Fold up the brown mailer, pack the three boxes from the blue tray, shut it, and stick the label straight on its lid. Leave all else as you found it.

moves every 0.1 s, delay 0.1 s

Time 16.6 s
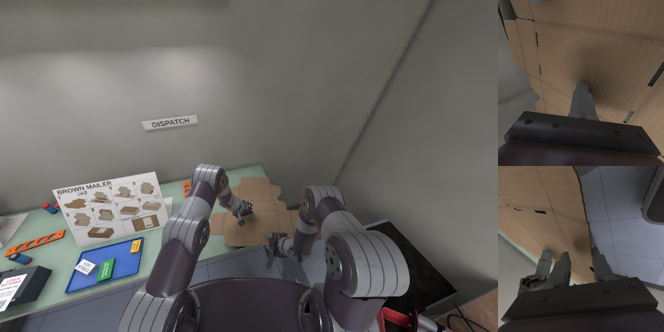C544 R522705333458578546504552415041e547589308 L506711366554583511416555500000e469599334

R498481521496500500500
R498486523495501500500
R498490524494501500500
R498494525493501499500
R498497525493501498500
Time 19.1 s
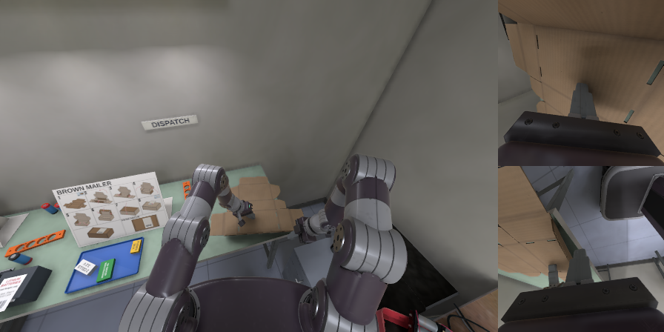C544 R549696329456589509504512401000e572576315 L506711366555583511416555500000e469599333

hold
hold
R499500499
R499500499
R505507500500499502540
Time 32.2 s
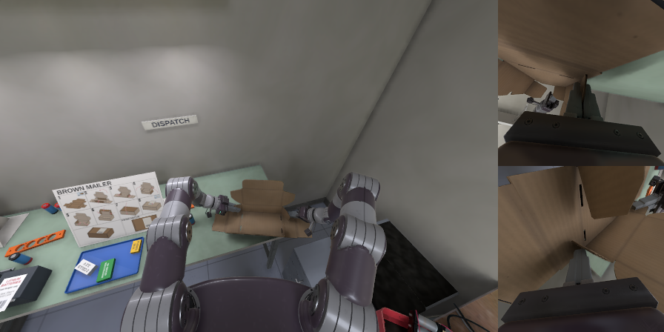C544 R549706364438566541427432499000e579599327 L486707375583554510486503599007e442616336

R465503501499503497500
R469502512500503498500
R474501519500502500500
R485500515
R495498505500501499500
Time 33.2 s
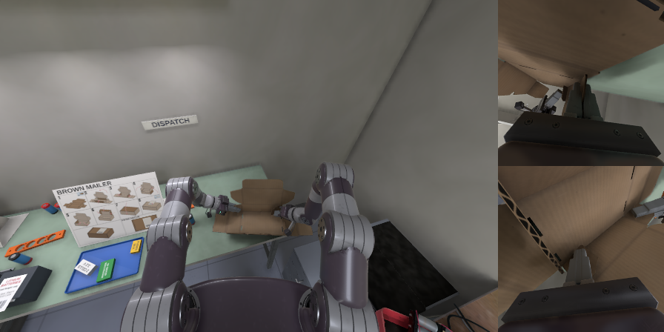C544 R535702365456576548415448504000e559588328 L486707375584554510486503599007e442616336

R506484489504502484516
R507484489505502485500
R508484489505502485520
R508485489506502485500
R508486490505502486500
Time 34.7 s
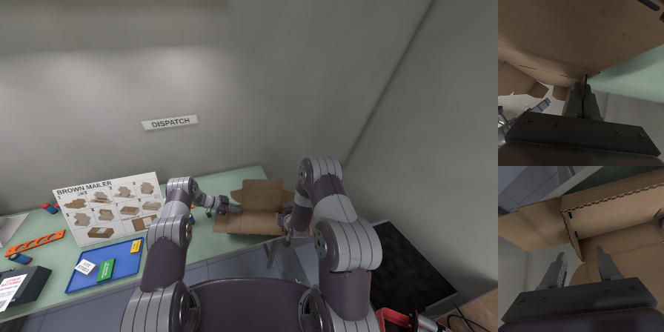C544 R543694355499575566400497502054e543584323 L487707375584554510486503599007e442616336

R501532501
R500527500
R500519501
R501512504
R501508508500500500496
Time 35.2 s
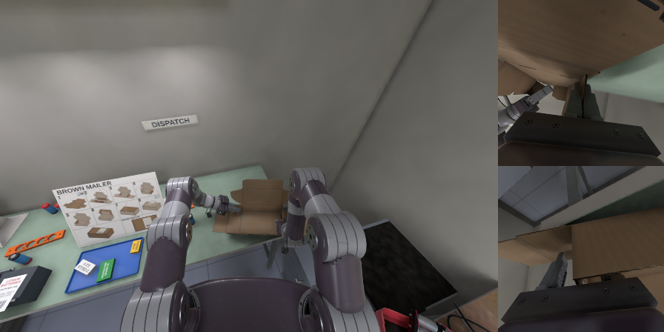C544 R544707356502574567400500502054e542597327 L486707375583554510486503599007e442616336

R500505512
R500505514500500500496
R500506515
R500507513
R499506508
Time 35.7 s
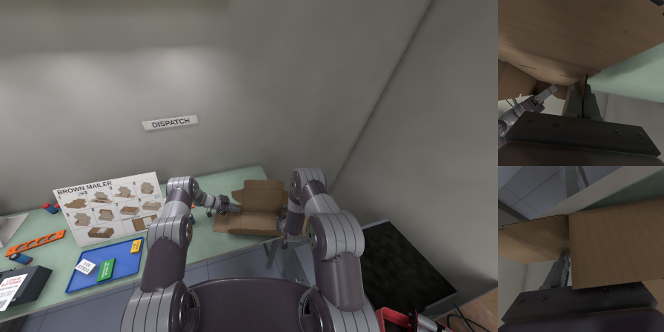C544 R544709363501575566400500502046e543596329 L487707376583555510486502599007e442616336

R499504504502500500460
R499504504503500500460
R500504504503501500484
hold
hold
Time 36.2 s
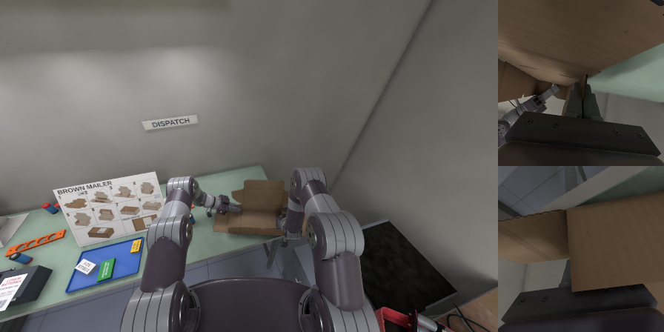C544 R544709363502576566400500502006e543596329 L487707376583555510486502599007e442616337

hold
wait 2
R500505512 L502505506
R502505520 L503505514
R503505525 L505505520
R504505526 L506506521
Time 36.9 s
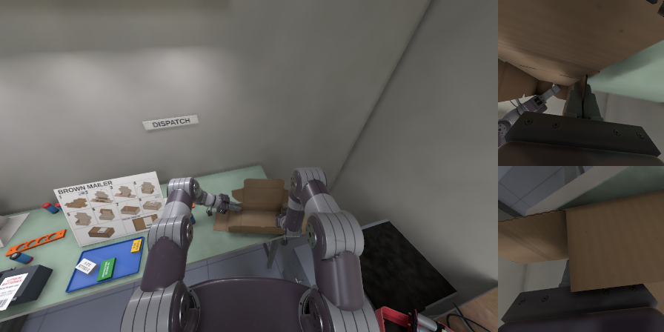C544 R545709368501576565400500502006e545596330 L487707380583555510487502599007e443619338

R504505525 L506506521
R504505523 L506506520
R502505516 L504506513
L503506506
R500505506
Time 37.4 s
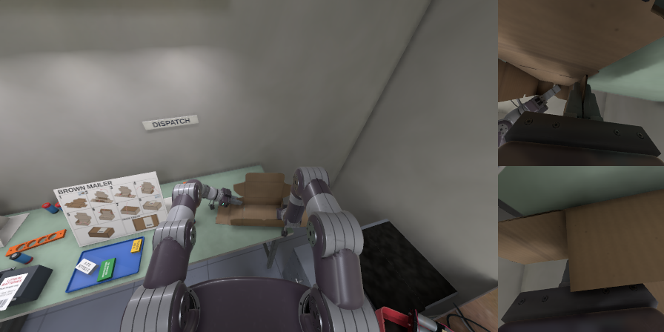C544 R546709376501576565400500502006e546597331 L489707388583555509487503599007e445625337

hold
L502505502
L501503502
L499500501499500500506
L496495499501505502500
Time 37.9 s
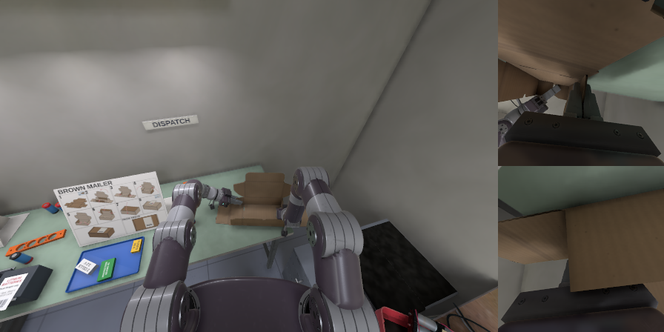C544 R546709376501575566400500502006e546597330 L488707388583555509487503599012e445624337

L493490496504508505500
L494490494504500505500
L498494493501489504500
R501505502 L499497493500483503500
L500499493499482502500
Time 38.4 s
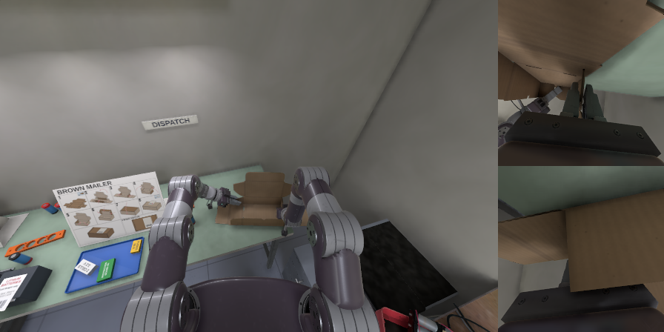C544 R546709376500575566400499501006e546597330 L486704385578560518479498598013e445612336

L500500493499482502500
L501500494499482502500
L502499494499482502500
L503499495499482501500
L504500494499482501500
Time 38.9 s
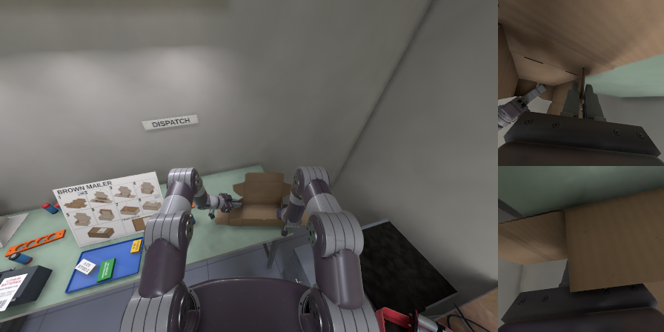C544 R546709376501575566400500501006e546597330 L487704382566563542448498585013e449603335

L504500493499483502500
L506499485498490504500
L508499477497499506527
L510499473497508507500
L511499476498512507531
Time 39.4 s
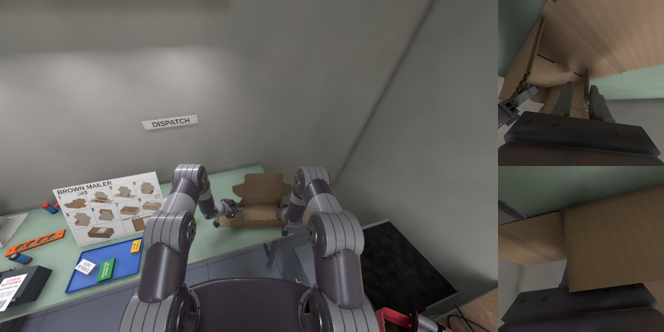C544 R546709376500575566400499501006e546597330 L489703374555569548438496578041e456596332

L511501484500515508500
L511502492502516508492
L512504499504517508500
L512504505506517506482
L514505512507517504500
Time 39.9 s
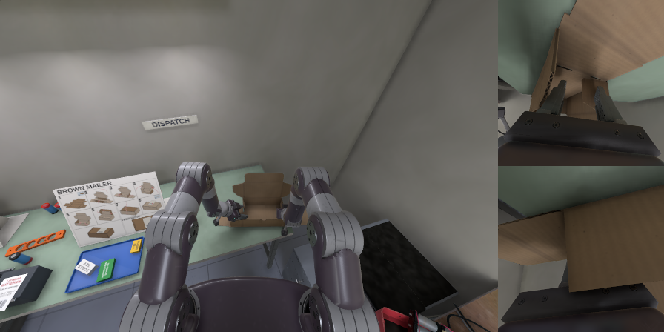C544 R546709376501575566400499502006e546597330 L494705371556575536463485591037e460595332

L515504517507515501480
L516504522504513498500
L516503523501510496500
L510501516500506497500
hold
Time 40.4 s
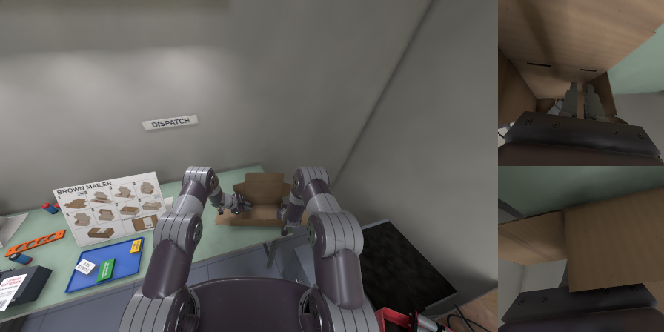C544 R546709376501575566400500502006e546596330 L502707380564572527482480596016e461603335

hold
hold
L500500500
hold
L499501500
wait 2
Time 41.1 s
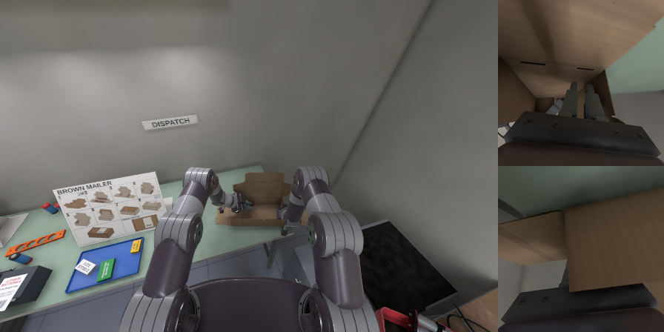C544 R546709376501576566400500502006e546597330 L501707380565571527482479596016e460603335

hold
L500500500500500500484
hold
hold
hold
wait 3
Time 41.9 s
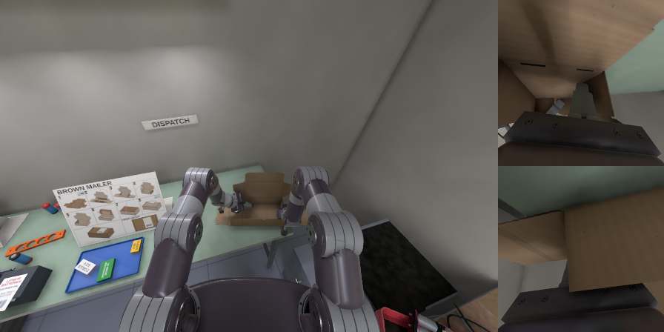C544 R546709376501576565400500502006e546596330 L501707380565571527482479596000e460604335

hold
L491499494500500501500
L474497484498501503500
L460493477497502505500
L456489476497503506500
L456486475497504506500
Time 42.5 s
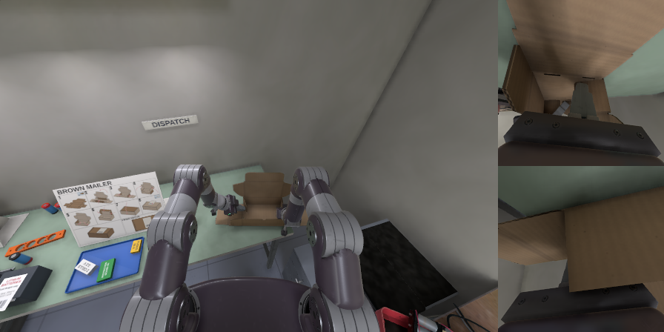C544 R546709376501575566400500502006e546597330 L487705372561576524486481597000e452596334

L458484476498504505500
L461484472498505505500
L468487466498506505500
L478492458498506506500
L490497452498506506500
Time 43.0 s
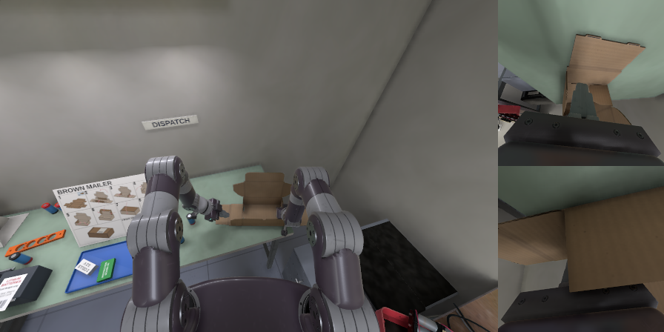C544 R547709376501575566400500502006e546597330 L470698356555581517495483598000e441584328

L503505454498505505531
L514515464498504504500
L521520482498503503540
L523518502498501503540
L523513516499500502540
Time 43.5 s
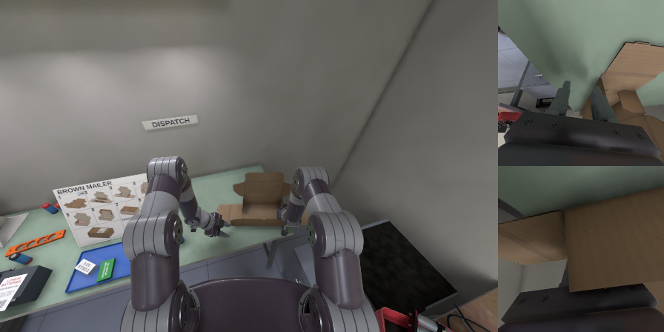C544 R546709376501576565400500502006e546596330 L476705343551585512502485599068e447587328

L524506523499500501515
L526501523500500500500
L530500517
L532499509
L532499504
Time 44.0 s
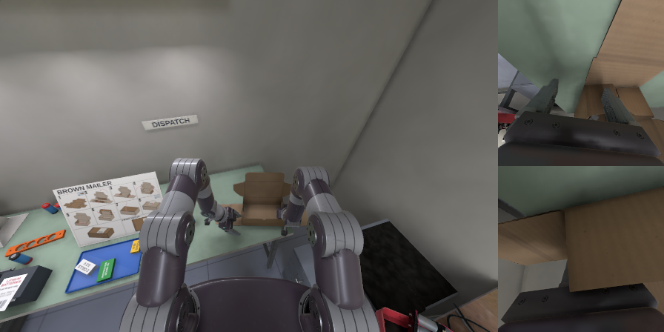C544 R546709376501576565400500502006e546597330 L490706352550586511502486599083e459589330

L527498502498500499464
L515496501494501499500
L505495501492501500460
L501494501491500500464
L500495500493500500500
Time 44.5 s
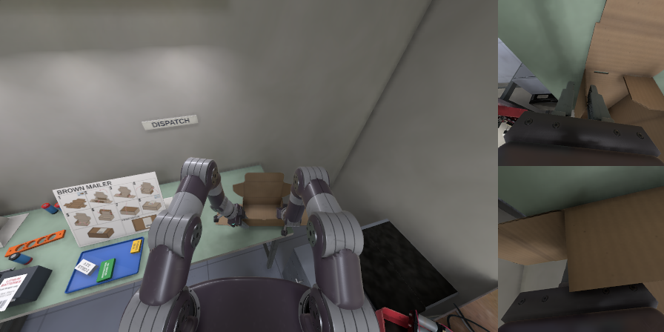C544 R546709376500576565400499501007e546596330 L498705353550586502502496600012e465589330

L500497499496500500497
L500499501502500500538
L499502501507501500500
L493504502510501500540
L485504504509500500524
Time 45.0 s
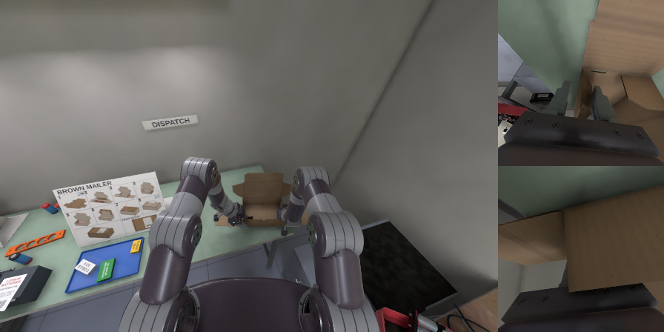C544 R546709376501576566400499502006e546597330 L496705354550586506502492600052e464589330

L475502506506499500510
L465499508503498499500
L462495512499493498482
L466490519496486497500
L471486524494480496486
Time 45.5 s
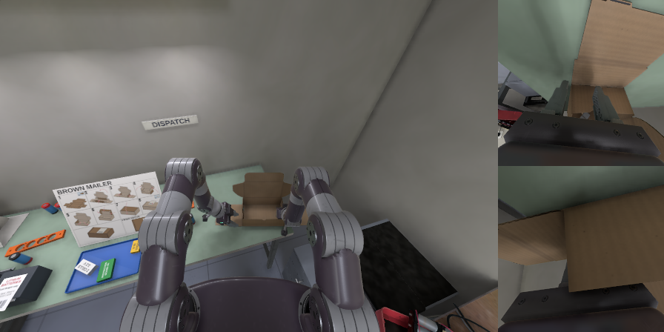C544 R546709376501576566400499502006e546597330 L480704359552585514491489599048e451589331

L473484527494477496500
L474484527494477496487
L474484526494477495500
L480488520495482496500
L490493511
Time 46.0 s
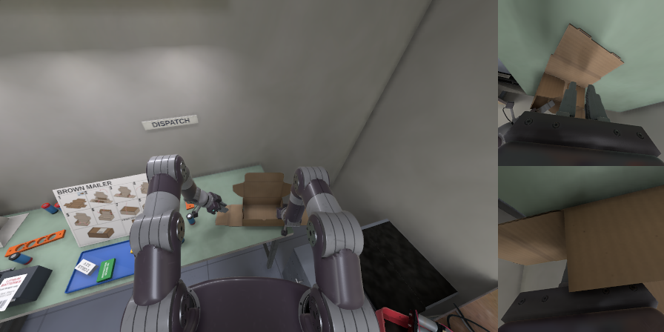C544 R546709376501576566400499502006e546597330 L467696372551582525454501589021e441585329

hold
hold
hold
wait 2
L502499499500499500500
hold
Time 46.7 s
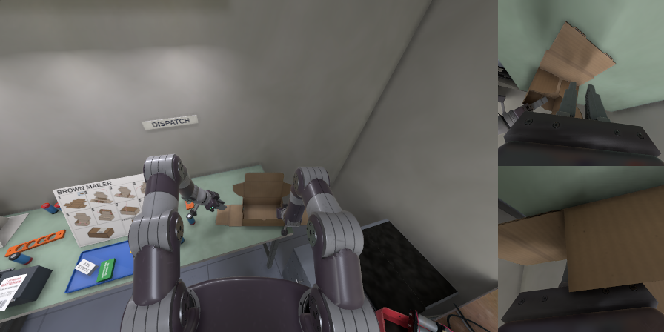C544 R546709376501576565400499502006e546596330 L466695373551582526452502588021e441585329

L501499499500500500500
L501500500
hold
L499499501500499500500
L492496503499493500500
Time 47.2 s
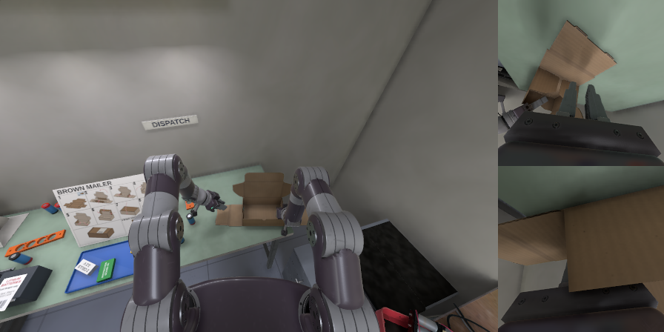C544 R546709376501576565400499502006e546596330 L466695373551582526452502588021e441585329

L485494506497486500494
L481493508496482500500
R501504501502500500500 L480492508496482500491
R501503501502500505500 L481493508496482500500
R502502501503501510500 L483496507496482500497
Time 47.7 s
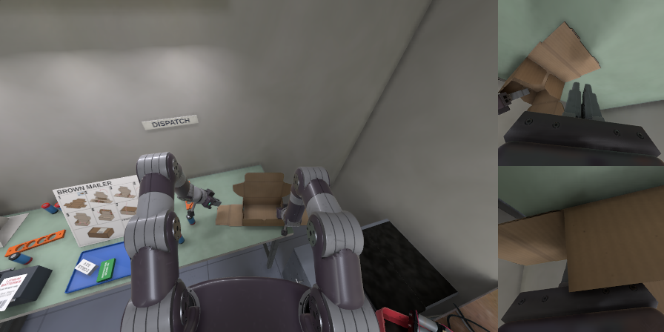C544 R546709376499576565400497502006e547596330 L457692377543584534429508570009e438581327

R502501501503500513500 L485501506496482499500
R502500501503500512500 L487506504495483498495
R502500501503500508500 L489513502494483498500
L492519501494483497500
L499526499494486493500
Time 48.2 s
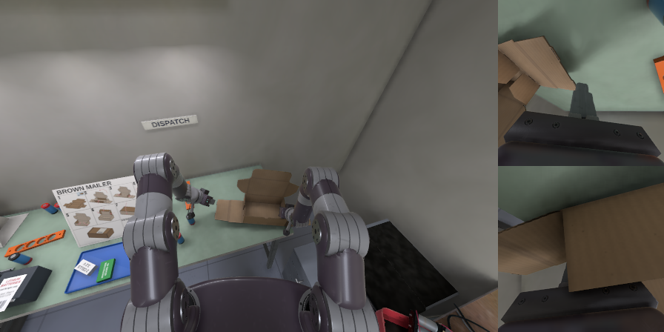C544 R547709375488574566402482503006e553597329 L450697379535586538411516544000e436584327

R500500501502499501500 L505527499495490488500
L511522499495494485500
L513515499495497483500
L515509499495499482500
L515504499495499482500
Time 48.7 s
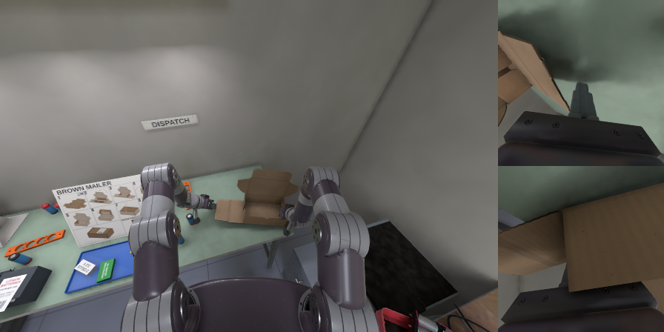C544 R547709375487574566402481502006e554597329 L455707378553578534415543531000e432599331

L516501499496500482500
L518501498496501483500
L523501496497502485500
L528499494499503489500
L531498494500502493500
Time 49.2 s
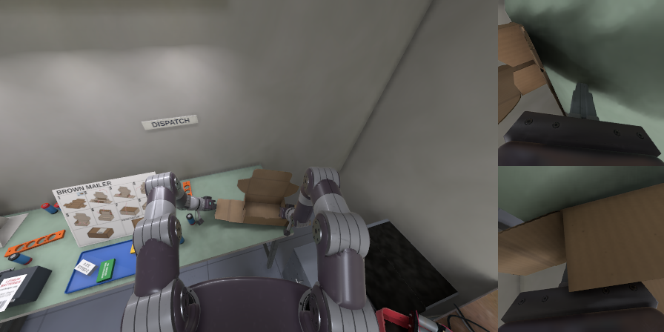C544 R547709375487574566402481502006e554597329 L466708377573563528431566529000e431609333

R501500501502500500500 L531495496500502495500
R500502500502500497500 L528488497500502495500
R499503500502501495500 L525481499501503494536
R497504500502501494500 L523483502501504492500
R497505500501501494500 L521487505501504492534
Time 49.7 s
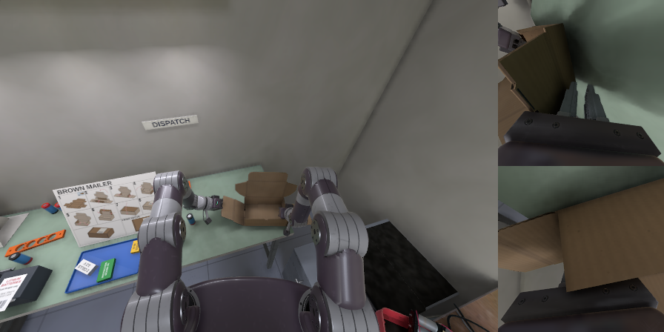C544 R547709376493575566401490502006e551597330 L478702377580554524441574532036e437608335

R498505500502501492500 L517489505
R498505500503501491500 L515487504501500499504
L517487502501498503500
L519489501501497506504
R500505500503501498500 L521493500500496510500
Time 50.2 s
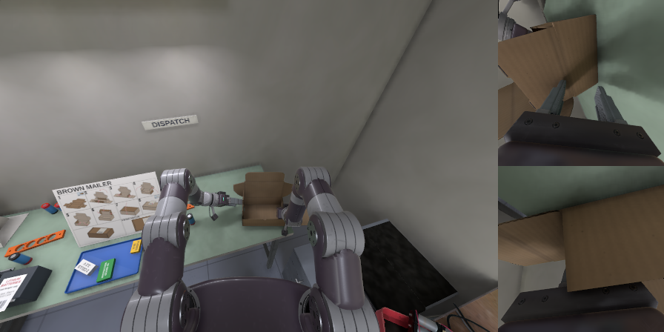C544 R546709376499576565400498501007e547596330 L487696379580554525440573533059e444603335

L522497499500495513500
L519502497500493516500
L513506497500492518500
L507509497500492519500
L503510497500492519494
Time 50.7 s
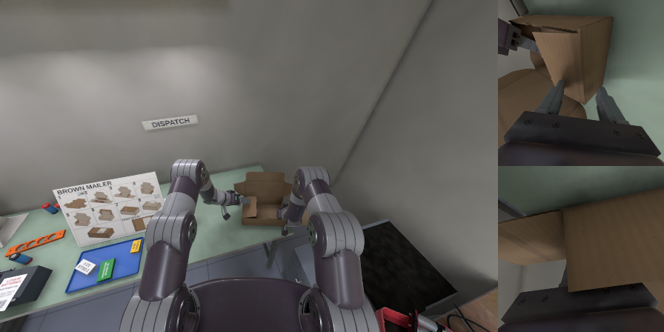C544 R546709376500575566400499502006e546597330 L494697379559573534419554524060e458591332

L501512497502492519500
L498518496503491520492
L498519496505492519500
L497516497507492517494
L497513496508491517500
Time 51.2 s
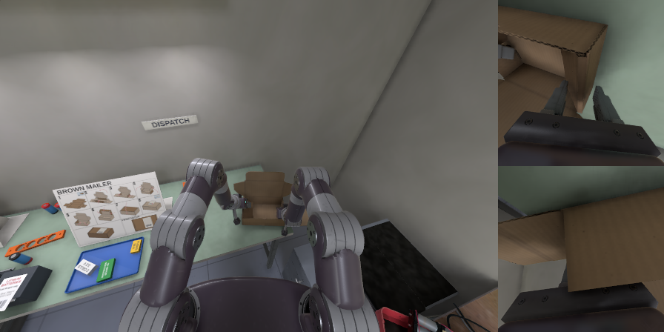C544 R546709376500575566400499502006e546596330 L495703378529583547404526514043e471590328

L496510496509490517497
L497508496510490517500
L496506497509491515500
L494504497506494510500
L492501499502497504486
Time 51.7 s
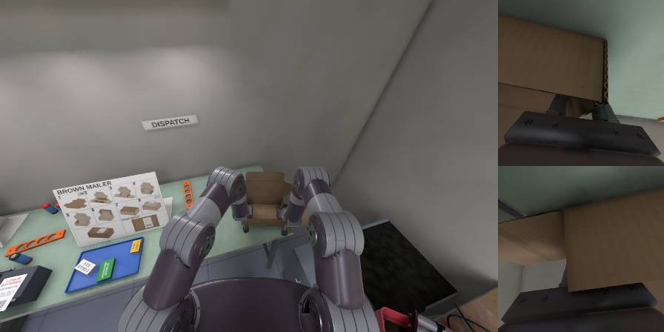C544 R546709376501575566400499502006e545596330 L493706377501579562400501500040e484594324

L492501499
L492500500
hold
hold
hold
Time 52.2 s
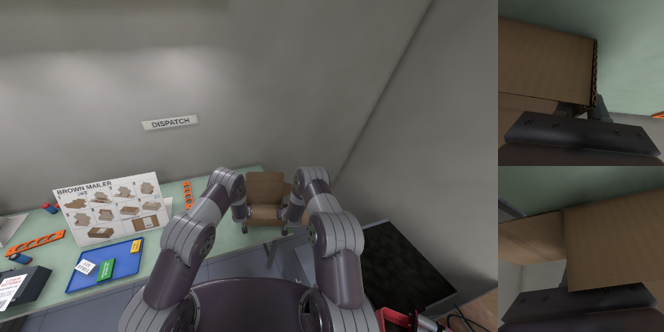C544 R546709376500575566400499502006e546596330 L491707376500579561400501500026e483594324

L499499500500500501474
hold
hold
hold
hold
hold
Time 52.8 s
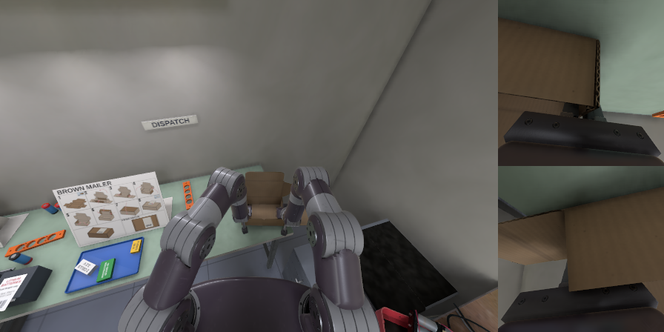C544 R546709376501575566400499502006e545596330 L491707376500579561400500500013e484594324

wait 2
L498501500500499500508
L499502499
L500503499
L501504498
L501506498
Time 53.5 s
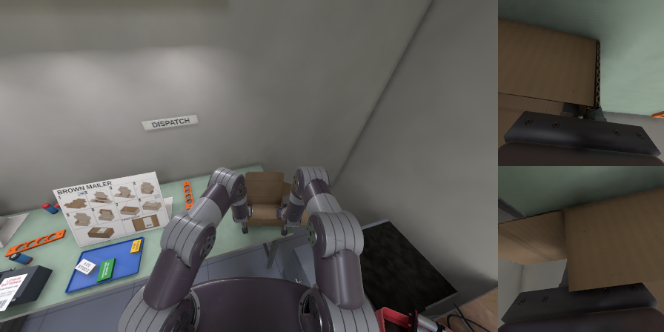C544 R546709376501575566400499502006e546597330 L492707376500579562400500500014e484595324

L501508498
L500510498
L500510499500499500508
L500511499
L500512499
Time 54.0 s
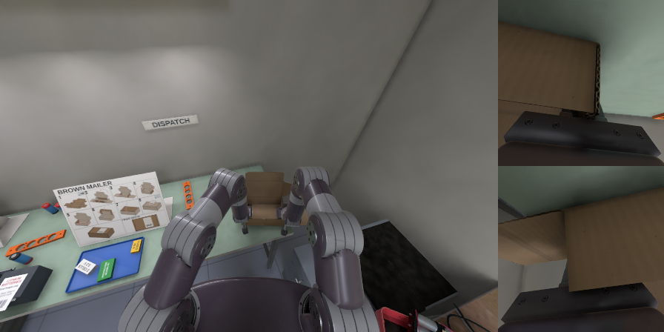C544 R546709377501575566400499502006e546597330 L492708376500579561400501500015e484596325

L500513499
L500514499
hold
L500512500
L500507500
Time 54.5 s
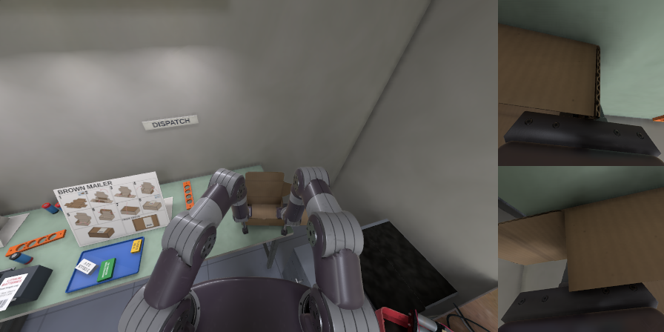C544 R546709377501576566400499502006e546597331 L492709376501580559400501500014e484596326

L500501500
L500500500
hold
L501500500
hold
R499505500 L499501500503500500490
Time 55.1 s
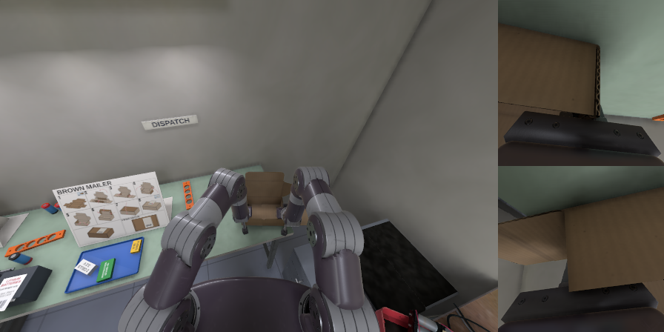C544 R546709376501575566400499502006e546596330 L492709376500580560400500500014e484595325

R490505498 L491501498
R481505497 L482501496
R474505495 L475501496
R472505495502501499500 L473501496
R473505495 L474501496
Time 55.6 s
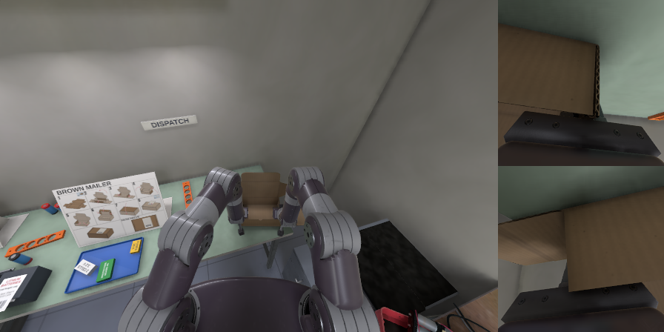C544 R538709375500575566400499501006e538596329 L484709374500580560400501500013e477595326

R474505495 L475501497
R474505494 L475501496
R476505495 L477501496
R483505497 L485501498
R492505498
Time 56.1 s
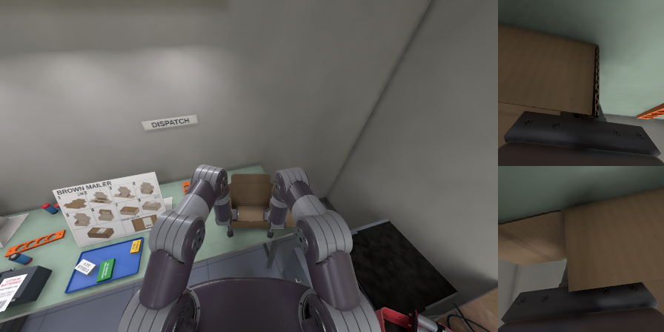C544 R527709373500575566400499501006e528596327 L472709372500580560400501500013e469594328

hold
hold
R500502500502501499538
R500498499502499499500
R501489494
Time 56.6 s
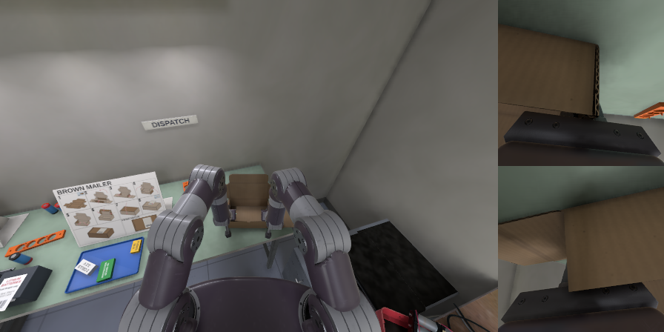C544 R526709373499576565400499500030e528596327 L472709372500580560400500500013e470594327

R501479489502500499491
R500468487
R501463488501500501481 L499501501
R508465492498497504500
R517472497494495508476
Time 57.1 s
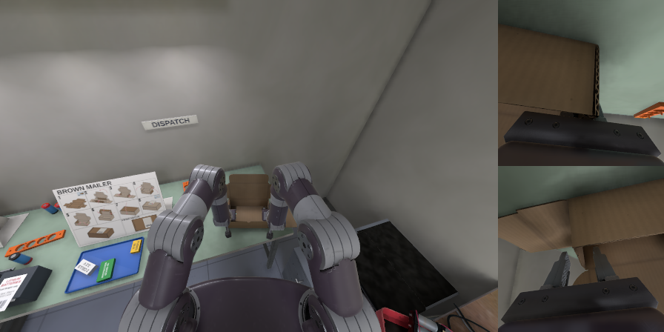C544 R527695367498574567400499499044e531582321 L472708372500579561400500500013e470594327

R524481501492493511500
R527488503492492512482
R528491503492491513500
R528491503491491513495
R528491502491491512500
